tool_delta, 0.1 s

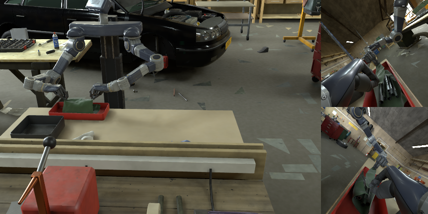R -635 821 1897, 54 84 0, 84 -54 0, 0, tips 15 43 124, 23 49 125, 7 51 126, -10 43 56, -22 42 51. L -445 809 1886, -56 82 6, 82 57 -10, 0, tips 10 -40 125, 20 -43 123, 6 -49 126, -10 -43 56, -22 -42 51. Base. Camera 1744, 0 43 90, 100 1 0

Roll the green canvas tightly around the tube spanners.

R502501499t503528486i496485493m497486492r500500500l501499501 L502499499500500500501t509468485i500508495m498516490r500500500l501501501 B507500500
